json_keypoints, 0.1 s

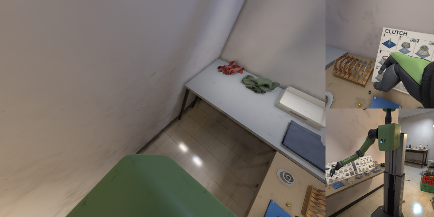R 416 -648 149, 45 -11 -88, -11 -99 7, 16, tips 15 25 124, 15 68 125, 6 44 75, -10 40 66. Base. Head 40 57. Camera 103 44 853, 41 35 -84, 64 -77 0
{"arm": {"points": [361.9, -635.1, 255.0, 418.4, -630.6, 147.7, 414.6, -666.2, 150.2], "thumb": [15.1, 25.1, 124.0], "index": [15.4, 68.3, 125.2], "middle": [6.3, 43.7, 74.7], "ring": [-10.1, 40.5, 65.6]}, "base": [0.0, 0.0, 0.000], "head": [0.699, 0.999]}

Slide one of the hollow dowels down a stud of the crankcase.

{"arm": {"points": [361.1, -634.5, 236.0, 417.7, -630.4, 128.7, 413.8, -665.6, 131.2], "thumb": [14.7, 24.9, 124.4], "index": [15.3, 68.2, 125.3], "middle": [5.5, 43.7, 74.3], "ring": [-10.1, 40.5, 66.0]}}
